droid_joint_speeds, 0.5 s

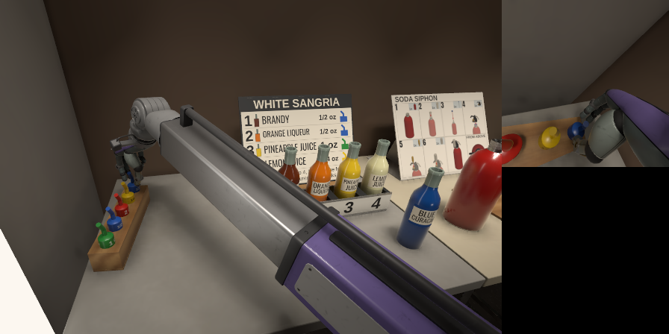R joints -52 103 303 5 -66 -8, 562 708 90, 0 0 -100, 50 87 0, 32, tips 16 25 121, 24 73 123, 6 72 122, -9 31 78, -18 32 70. Torso joints 498. Base. Camera -30 328 466, 88 9 -46, 11 -99 3

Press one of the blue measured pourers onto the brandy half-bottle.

[0.00, -0.03, -0.005, 0.00, 0.03, 0.00, 0.66, -0.002, 0.000, 0.002, 0.000, -0.003, 0.000, 0.000, -0.004, 0.001, 0.000, 0.000, 0.002, 0.000, 0.000, 0.000, 0.000, 0.000, 0.000, 0.000]
